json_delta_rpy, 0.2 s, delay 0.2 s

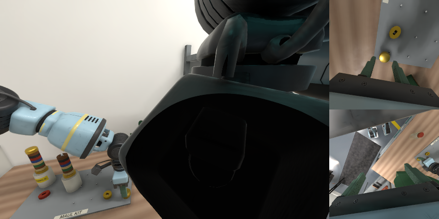R 299 12 373, 0 0 -100, 0 100 0, 110. L 436 301 61, -1 2 -100, 85 53 0, 47. Base. Camera 197 33 522, 88 34 -34, 36 -93 0

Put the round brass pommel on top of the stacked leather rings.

{}
